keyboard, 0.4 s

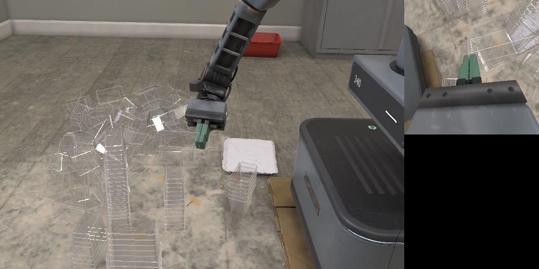R 5 458 887, -19 59 -78, -97 -1 24, 0. Camera 681, 1 44 90, 100 -2 0

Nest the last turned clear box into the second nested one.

> d40 r3 s6 i5 e8 l7
